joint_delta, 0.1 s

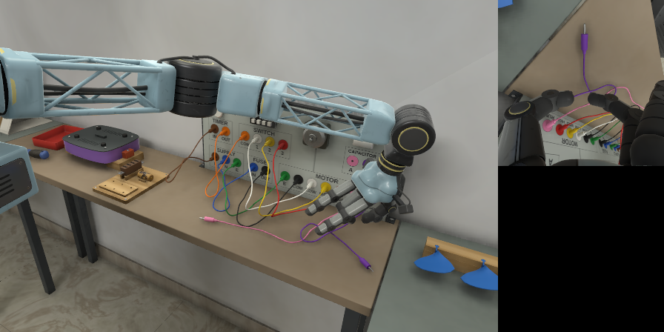R joints 22 99 -87 63 -75 -97 -32, 614 -607 81, 12 25 -96, -61 79 12, 22, tips 0 -24 158, 30 125 157, 0 22 160, -30 124 157. Torso joints 646. Camera -171 -590 601, 84 29 -45, 34 -94 2

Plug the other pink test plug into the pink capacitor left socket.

R470525469531492510428499t500500500i500500500m500500500r500500500 T499
